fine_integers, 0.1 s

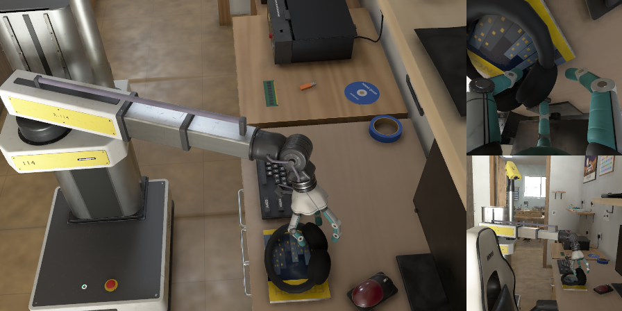R 400 733 62, 33 23 -92, -39 92 9, 78, tips 0 -47 147, 40 23 147, -40 23 147. Camera 1129 535 1204, -66 -1 -75, 5 100 -5
40040,73339,6176,-5186,27051,2340,7756,0,-4739,14660,4026,2334,14670,-4030,2303,14666

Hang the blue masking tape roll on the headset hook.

40042,73371,6959,-5187,27049,2341,7789,0,-4734,14664,4050,2338,14663,-4005,2274,14675
